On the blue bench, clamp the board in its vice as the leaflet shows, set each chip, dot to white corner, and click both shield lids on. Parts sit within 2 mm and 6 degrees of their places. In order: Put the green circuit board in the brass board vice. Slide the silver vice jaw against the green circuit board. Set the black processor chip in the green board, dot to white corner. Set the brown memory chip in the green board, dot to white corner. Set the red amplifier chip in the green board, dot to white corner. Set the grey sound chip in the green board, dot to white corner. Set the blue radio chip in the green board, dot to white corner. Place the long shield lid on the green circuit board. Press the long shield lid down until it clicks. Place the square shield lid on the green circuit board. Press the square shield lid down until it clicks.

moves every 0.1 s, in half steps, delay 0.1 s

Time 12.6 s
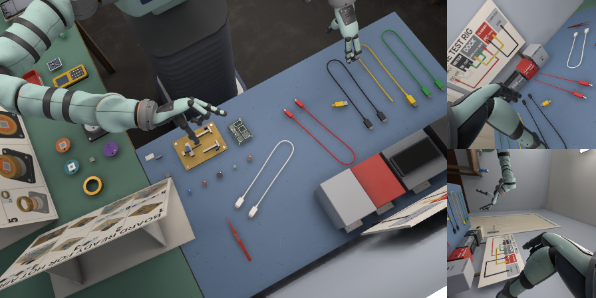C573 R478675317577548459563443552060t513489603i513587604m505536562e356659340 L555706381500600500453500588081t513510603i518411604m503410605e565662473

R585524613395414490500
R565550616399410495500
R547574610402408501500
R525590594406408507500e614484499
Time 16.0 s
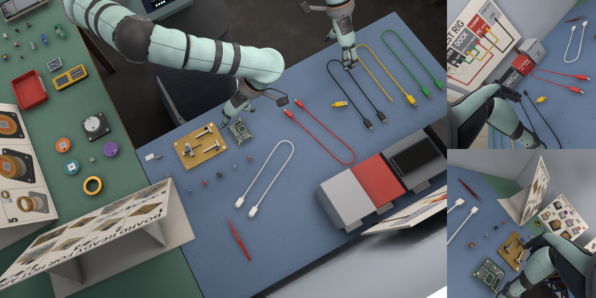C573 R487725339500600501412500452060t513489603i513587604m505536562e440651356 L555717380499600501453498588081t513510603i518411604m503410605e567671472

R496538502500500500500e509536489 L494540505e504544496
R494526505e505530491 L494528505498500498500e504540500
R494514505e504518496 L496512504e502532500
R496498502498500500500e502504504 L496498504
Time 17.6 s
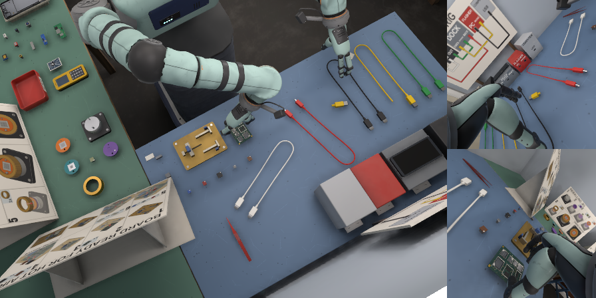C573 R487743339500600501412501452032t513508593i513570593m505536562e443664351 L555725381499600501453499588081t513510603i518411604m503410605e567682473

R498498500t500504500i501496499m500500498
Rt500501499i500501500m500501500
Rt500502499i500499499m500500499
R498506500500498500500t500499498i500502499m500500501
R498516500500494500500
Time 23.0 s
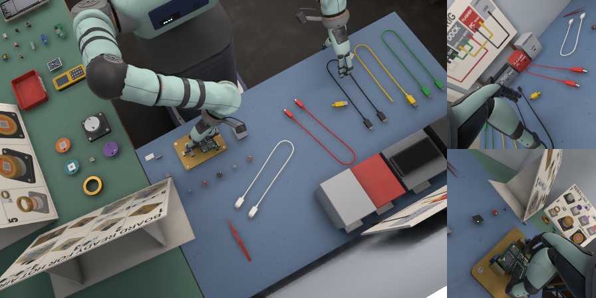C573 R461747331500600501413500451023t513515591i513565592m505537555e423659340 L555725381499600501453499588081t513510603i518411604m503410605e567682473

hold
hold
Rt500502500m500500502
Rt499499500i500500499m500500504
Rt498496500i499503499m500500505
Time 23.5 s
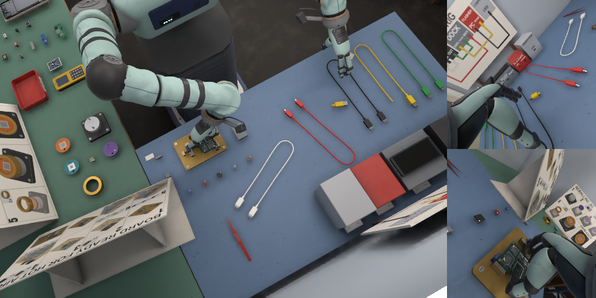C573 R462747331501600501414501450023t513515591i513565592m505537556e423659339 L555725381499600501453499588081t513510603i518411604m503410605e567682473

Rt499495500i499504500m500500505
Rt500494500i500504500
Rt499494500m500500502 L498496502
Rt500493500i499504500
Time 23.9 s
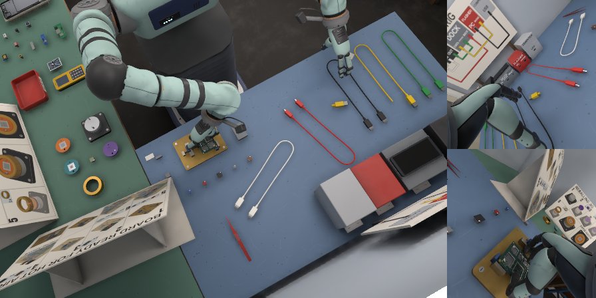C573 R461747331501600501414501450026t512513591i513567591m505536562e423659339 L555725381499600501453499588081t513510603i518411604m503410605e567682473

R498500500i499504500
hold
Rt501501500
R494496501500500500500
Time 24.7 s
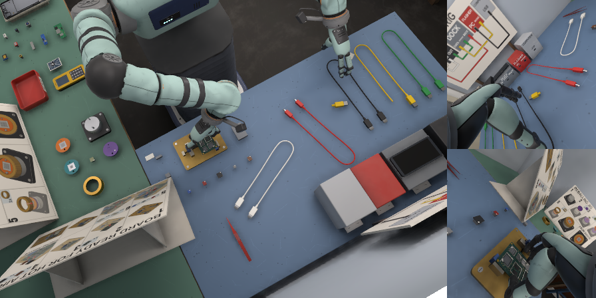C573 R462745331500600501414500450032t513509591i513571591m505536562e423659340 L555725381499600501453499588081t513510603i518411604m503410605e567682473

R492472499i500499500
R479478492500502500500
R460488482500504500500
R456500480500504500500i500499500
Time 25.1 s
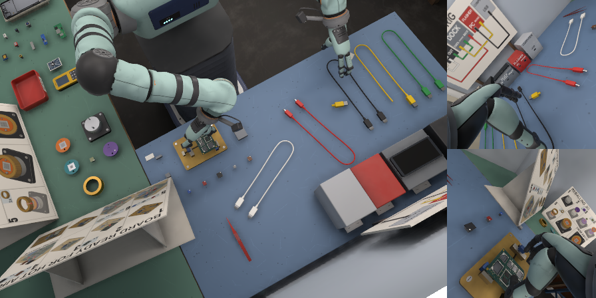C573 R458741329500600501413501451032t513509591i513570591m505536562e419655340 L555725381499600501453499588081t513510603i518411604m503410605e567682473

R466510485
R481516492500502500500
R492518499
R496514500
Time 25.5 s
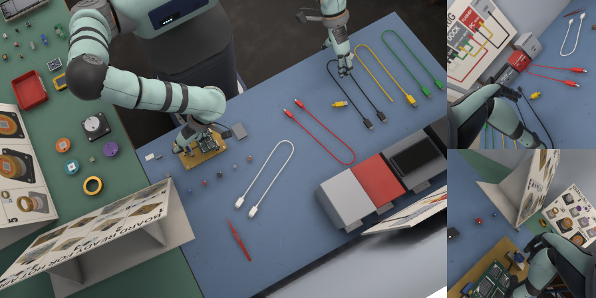C573 R452744326501600501412501452031t513509591i513570591m505536562e414656338 L555725381499600501453499588081t513510603i518411604m503410605e567682473

hold
hold
hold
R500498504
R505498506
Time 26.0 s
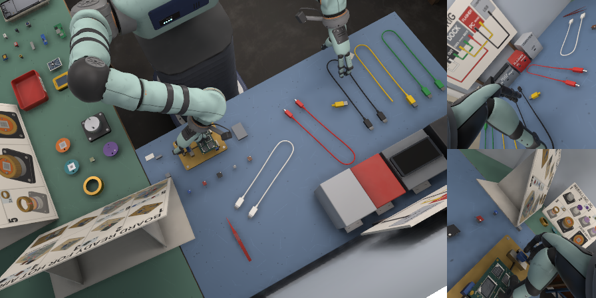C573 R452745326501600501412501452031t513509591i513570591m505536562e414657337 L555725381499600501453499588081t513510603i518411604m503410605e567682473

R509496507
R513496509
R517498510
R519498512
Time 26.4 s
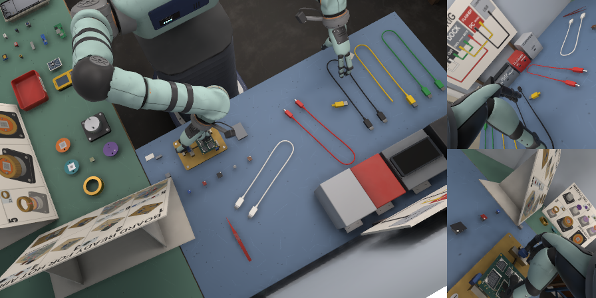C573 R455745328500600501412501452032t513509591i512571591m505536562e417657338 L555725381499600501453499588081t513510603i518411604m503410605e567682473

R519498514
R517498512i500497500
R511496509
R507496505i500496500
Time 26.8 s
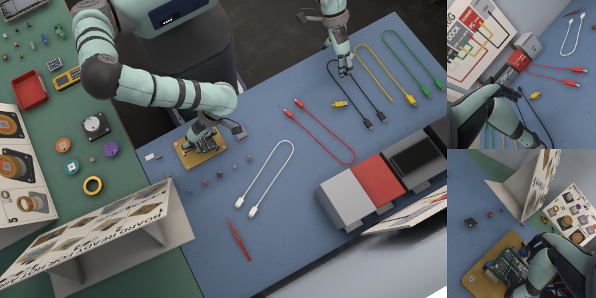C573 R459745330500600501412501452032t513509591i512571591m505536562e421658339 L555725381499600501453499588081t513510603i518411604m503410605e567682473

Ri501495500
R500496502
Ri501493499
hold
Ri501492499
R496494500
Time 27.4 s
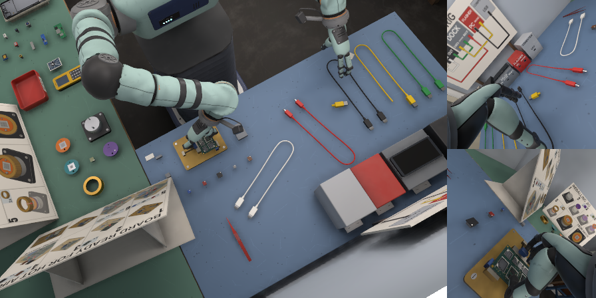C573 R460745330501600501412501452033t513509591i513572592m505536562e421658339 L555725381499600501453499588081t513510603i518411604m503410605e567682473

R494488499i501492499
R496480496i501492499
R498476496i501494498
R498480498
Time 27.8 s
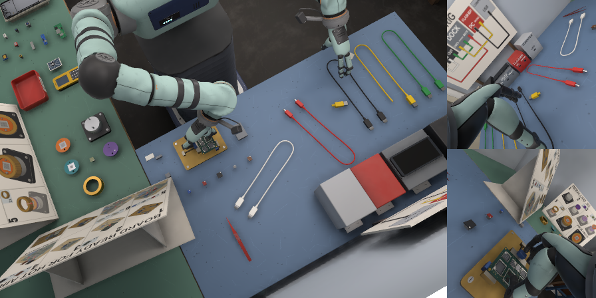C573 R459743329501600501412501452031t513509591i513568591m505536562e420657340 L555725381499600501452499588081t513510603i518411604m503410605e567682473

R496488500t500503500i500496500
R496494496500492500500t501508499i500493501
R499496492498482498500t501511499i500496501
R506496483496466496500t502512500i501496501
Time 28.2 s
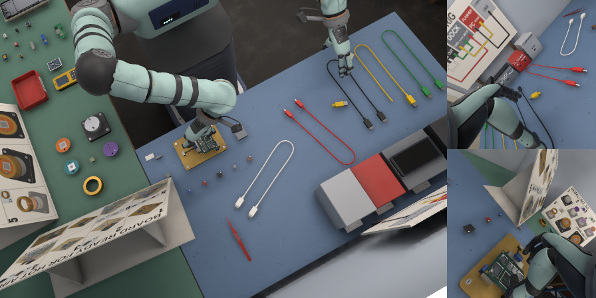C573 R459741329500600501413501450025t513511591i514561591m505536562e419655340 L555725381499600501452499588081t513510603i518411604m503410605e567682473

R512498475495448494500t501507500i500499500
R515498466497432492500t500497500i501498500m500500499
R516498460497420492500t499495500i500498500m500500501
R518498456497416490500t500501500i500497500
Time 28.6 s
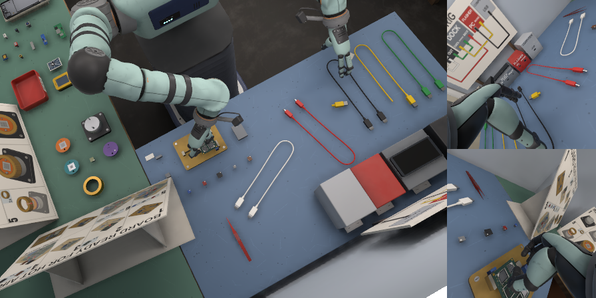C573 R462741323504600499438502422013t514521591i514558591m505536562e415653340 L555725381499600501453499588081t513510603i518411604m503410605e567682473

R518498456499414488500t501503500m500500501
R518498456501414488500t501504500
R516496456501416488500
R515496462503426490500t500502499i501497499m500500499
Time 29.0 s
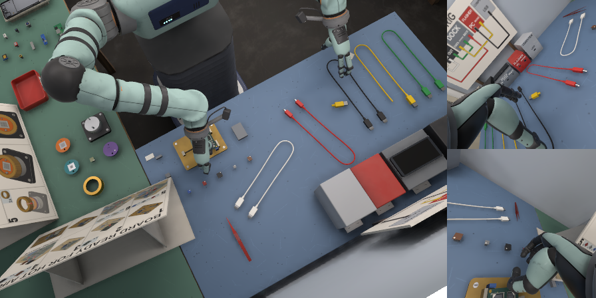C573 R467741313510599504498504400012t514521591i514555591m505536563e401654336 L555725381499600501453499588081t513510603i518411604m503410605e567682473

R513496469503438492500t500501500i500499500
R508500477501458494500i500499500
R505506487501476494500t500503499i500497499m500500499
R501510494502490496500t500501500i500501501m500500501
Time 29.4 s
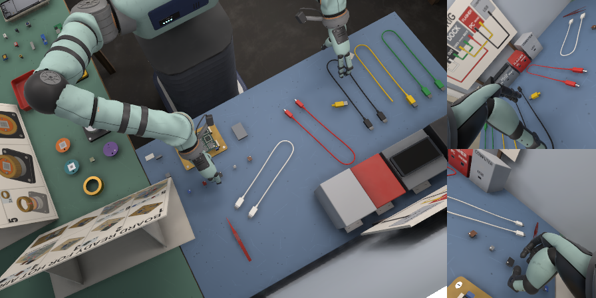C573 R470741306512599511544505410010t514523591i515554591m505536562e390660332 L555725381499600501452499588081t513510603i518411604m503410605e567682473

R498512498t500501500m500500501
R498508502i500502501
hold
hold
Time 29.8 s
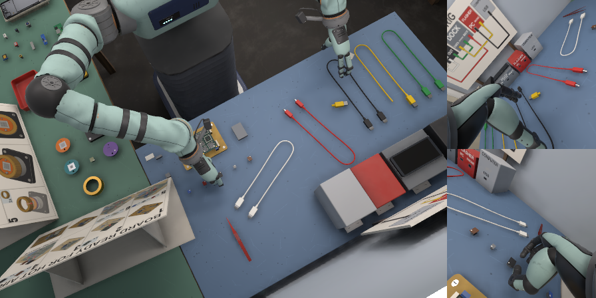C573 R471744305513598513548505412009t514524590i515555592m505536562e390662331 L555725381499600501453499588081t513510603i518411604m503410605e567682473

hold
R502506500
R506516497
R506520497500498500500
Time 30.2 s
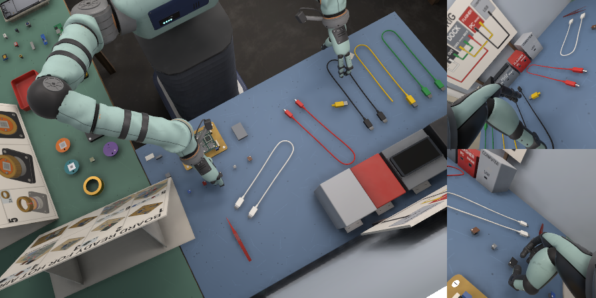C573 R471745305513598513548505412009t514524591i515555592m505536563e390663331 L555725381499600501453499588081t513510603i518411604m503410605e567682473

R504518498
R500512500
R498508500
hold
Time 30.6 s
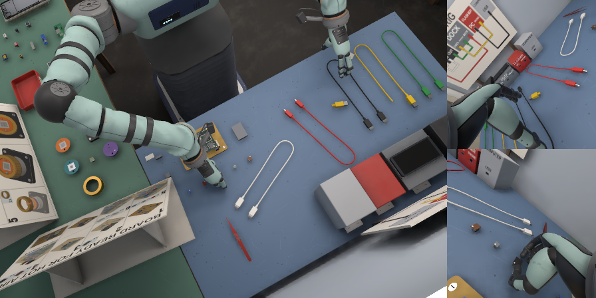C573 R472749304512598513549505413009t514524591i515555592m505536563e392665330 L555725381499600501453499588081t513510603i518411604m503410605e567682473

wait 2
Rt500505500i500495500
hold
Ri500495500
Rt500501500i500497500
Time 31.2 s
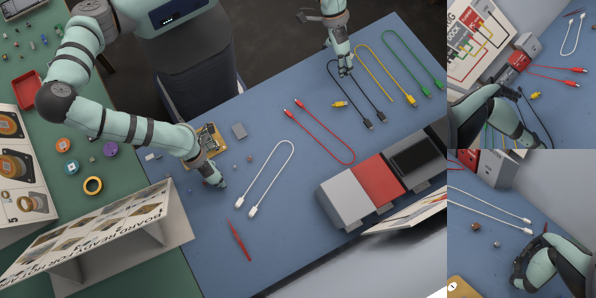C573 R472750304513598513548505413004t514527591i515552592m505536563e393666329 L555725381499600501452499588081t513510603i518411604m503410605e567682473

R496498502t500499499i500498498m500500499
Rm500500498
Rt501501499i501497499m500500497
Rm500500497
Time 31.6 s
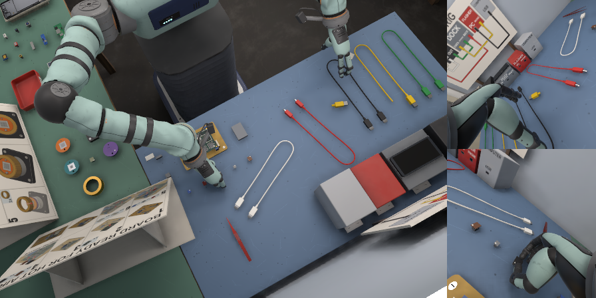C573 R472750304513598513548505413004t514526590i515550591m505536562e392666329 L555725381499600501452499588081t513510603i518411604m503410605e567682473

Ri500498500
Rt500503499m500500498
Ri500498499
R498496502
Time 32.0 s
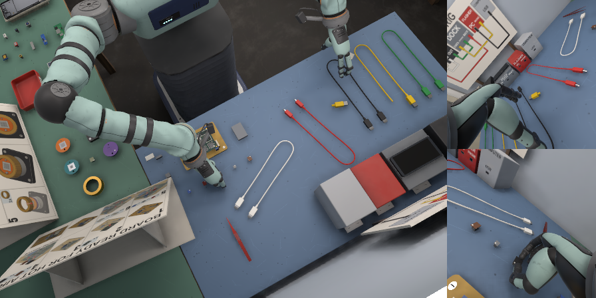C573 R472750304513598513548505413004t515526590i515549592m505536559e392666329 L555725381499600501453499588081t513510603i518411604m503410605e567682473

R498494502
R498490502
R498484502
R498478502500504500500
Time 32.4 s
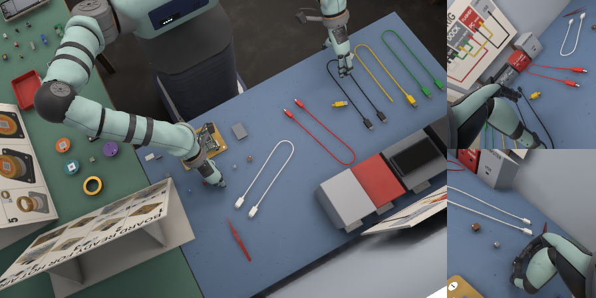C573 R472749304513598513548505413003t515527590i515550592m505536558e392665330 L555725381499600501453499588081t513510603i518411604m503410605e567682473

R498476502500510500500
R496474504500518500500
R495474511500526500500
R495476515500532500500
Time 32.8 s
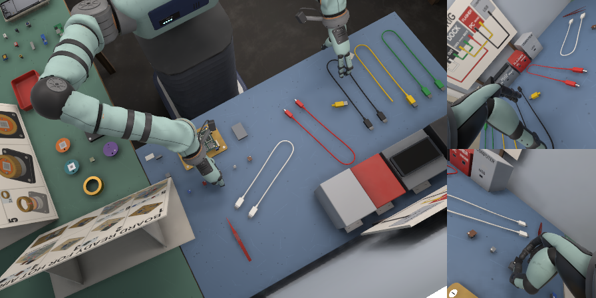C573 R472744305514598512542505409003t515527590i515550592m505536558e392663331 L555725381499600501453499588081t513510603i518411604m503410605e567682473

R494482517500536498500
R492486521500536498500
R492492525500536498500e529484509
R492494525500538498500
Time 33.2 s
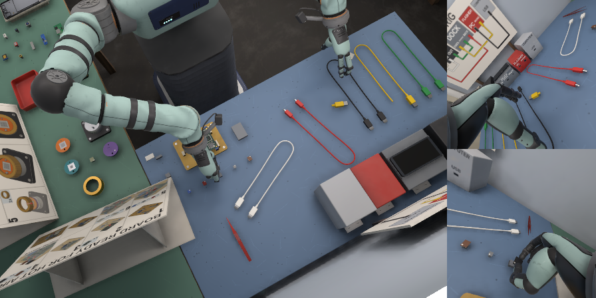C573 R471741308517598508516505401003t515527590i515550592m505536558e395659333 L555725381499600501452499588081t513510603i518411604m503410605e567682473

R492496525500538500500
R492498527500538500500
R492498527500538498500
R490498527500536498500
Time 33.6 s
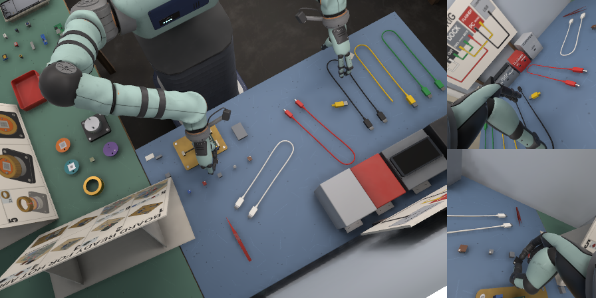C573 R470740314520598502487505401003t515527590i515550592m505536558e401656335 L555725381499600501452499588081t513510603i518411604m503410605e567682473

R489496527500536498500
R490496527500538498500
R490498527500538498500
R490498527500538500500
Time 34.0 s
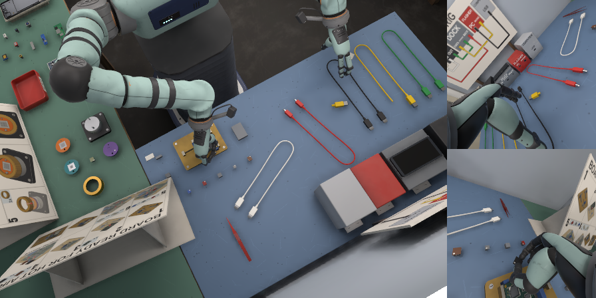C573 R468740319522597496459505409003t515527590i515550592m505536558e408654337 L555725381499600501452499588081t513510603i518411604m503410605e567682473

R490498525498538500500
R492500525498536498500
R492502523500536498500
R494506519500538500500
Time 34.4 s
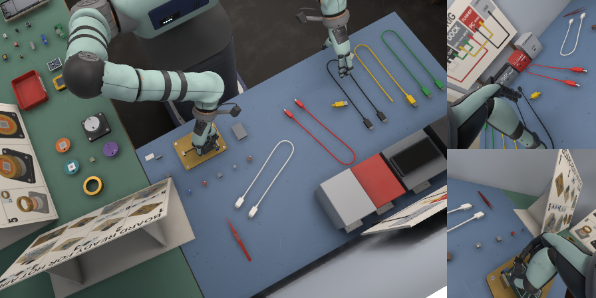C573 R467740325521597488435505424003t515527590i515550592m505536558e414654339 L555725381499600501452499588081t513510603i518411604m503410605e567682473

R495512513500538500500
R495514509500534500500
R496514504500532500500
R498512502500524500500
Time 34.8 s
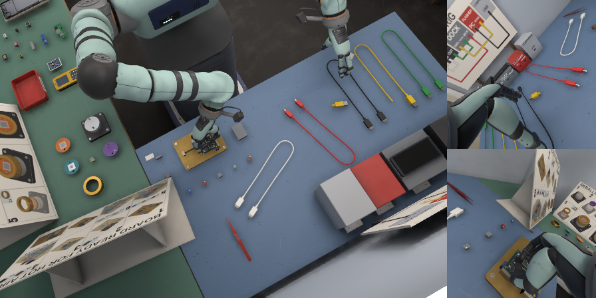C573 R466743328517597483416505445003t515527590i515550592m505536558e420658339 L555725381499600501452499588081t513510603i518411604m503410605e567682473

R498510500500516500500
R496504500500508500500
R496500500
hold
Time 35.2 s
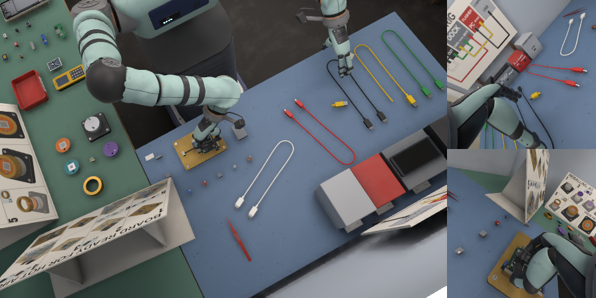C573 R466746328514597481410505457003t515527590i515550592m505536558e422661338 L555725381499600501453499588081t513510603i518411604m503410605e567682473

hold
R498496502500498498500
R500498502500496498500
R498500500
R498502500
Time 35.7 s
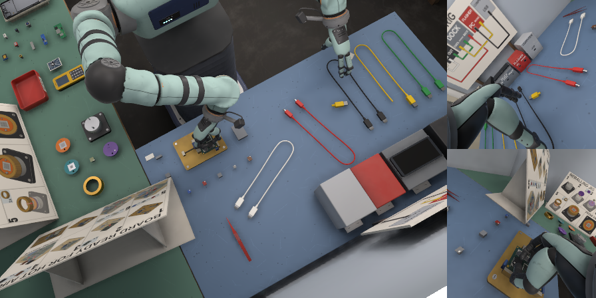C573 R466746328515597481410505456003t515527590i515550592m505536558e422661338 L555725381499600501452499588081t513510603i518411604m503410605e567682473

hold
hold
hold
Rt500501500i500499500
Rt500499500i500499500
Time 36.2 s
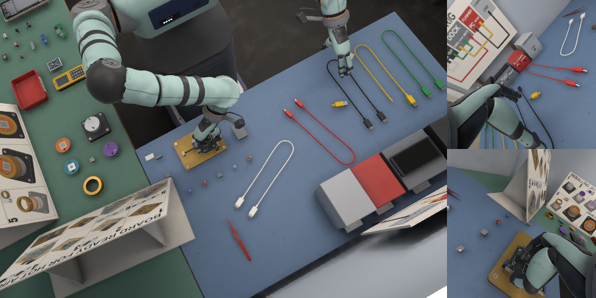C573 R466747328515597481410505456003t515527590i515549592m505536558e422661338 L555725381499600501453499588081t513510603i518411604m503410605e567682473

Ri500501500
Rt500498500i500502500
Rt500497500i500503500
Rt500498500i500503500
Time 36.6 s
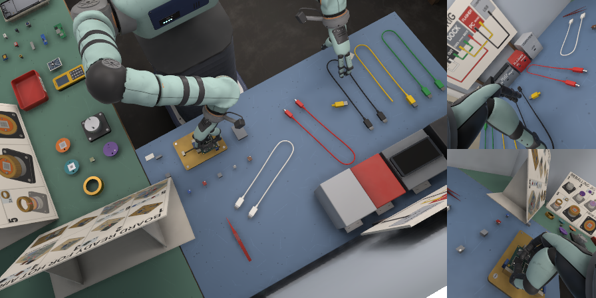C573 R466747328515597481410505456005t514526590i515550592m505536558e422661338 L555725381499600501453499588081t513510603i518411604m503410605e567682473

Ri499503500
Ri499503500
hold
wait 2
R496494500
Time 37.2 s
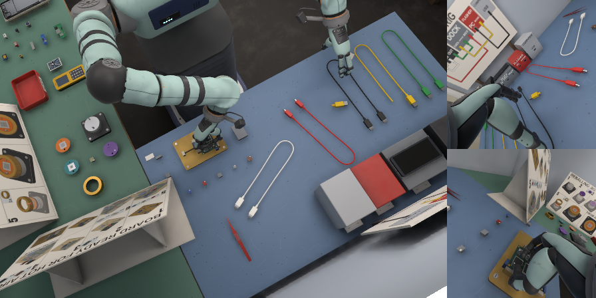C573 R466747328515597481410505456008t514524590i515553591m505536558e422661338 L555725381499600501453499588081t513510603i518411604m503410605e567682473

R496486500
R496480502
R498476504502500502500i500501500m500500502
R501476506504500504500m500500503
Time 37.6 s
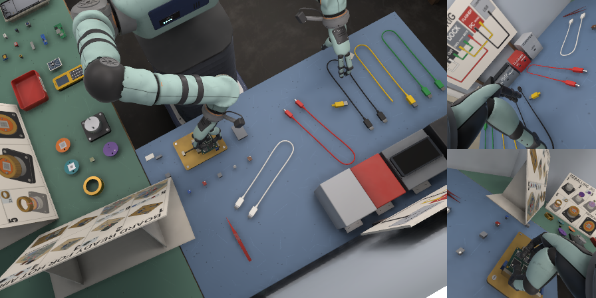C573 R466744328515597481410505456009t514524590i515554591m505536558e421660339 L555725381499600501453499588081t513510603i518411604m503410605e567682473

R503482510506500503500m500500503
R505490512508500503500m500500503
R503496510506500503500
Ri500499500
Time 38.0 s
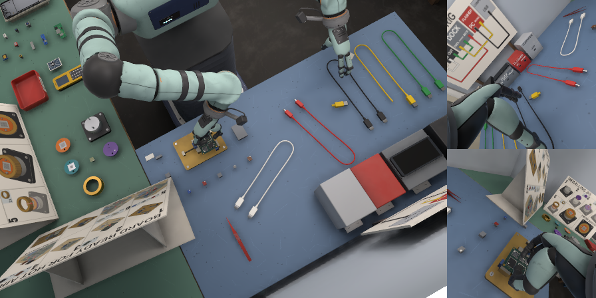C573 R467741330513598485410505456009t514524590i515555591m505536561e422658340 L555725381499600501452499588081t513510603i518411604m503410605e567682473

hold
hold
R502496498500490500500
R507494493500478500500
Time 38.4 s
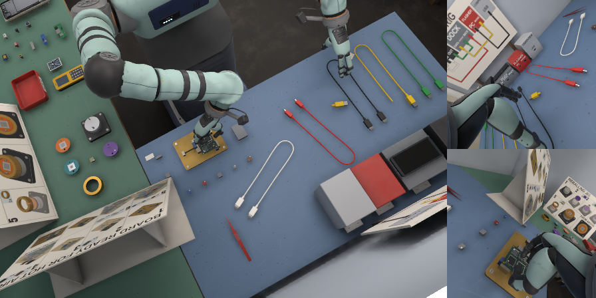C573 R467741330512598487411505455009t514524590i515554591m505536562e422658340 L555725381499600501453499588081t513510603i518411604m503410605e567682473

R517494490500460500500
R529494485500442498500
R538496480500428498500
R544496478500420498500
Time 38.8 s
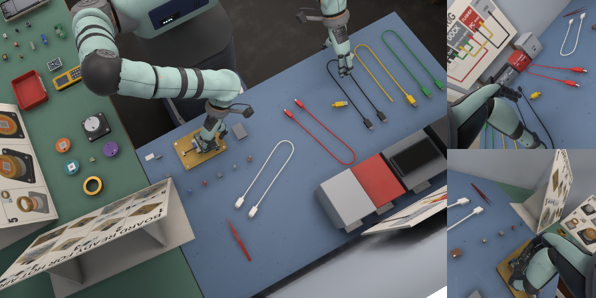C573 R473741327516598492432505427009t514524590i515554591m505536562e422656341 L555725381499600501452499588081t513510603i518411604m503410605e567682473

R544496476500416498500
R544496476500414498500
R544496476500414498500
R544496476500416498500
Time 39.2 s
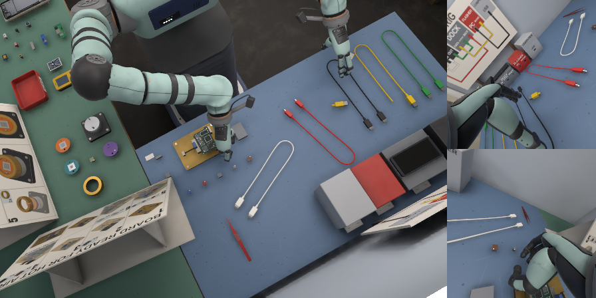C573 R483741322517599503490505401009t514524590i515554591m505536562e416657338 L555725381499600501453499588081t513510603i518411604m503410605e567682473

R538496478500424498500
R530498481500438498500
R521502488500458496500
R511508493500476496500
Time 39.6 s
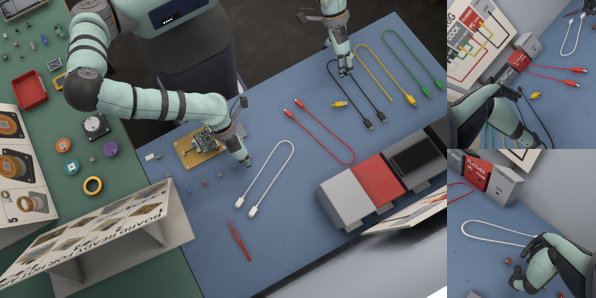C573 R492741318513599511541505409009t514524590i515554591m505536562e410661334 L555725381499600501452499588081t513510603i518411604m503410605e567681473

R504512498500488498500
R500512500
hold
R496500500
